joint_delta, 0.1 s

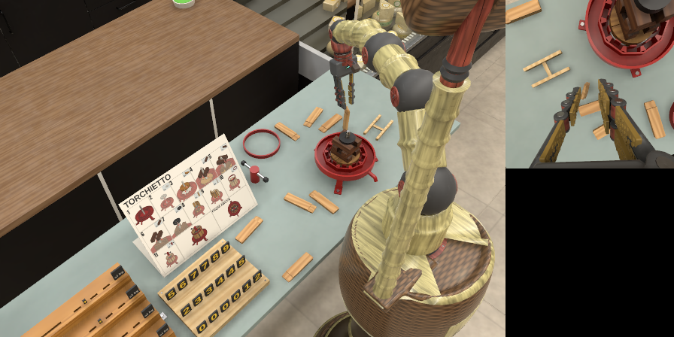R joints 32 44 46 30 -6 73 -17, 608 -389 167, -25 5 -97, 21 98 -1, 30. Torso joints 418. Base. Camera -261 724 1415, 52 -38 -76, -64 -76 -5

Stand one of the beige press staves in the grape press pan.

R527402589550547357580500 B500500500
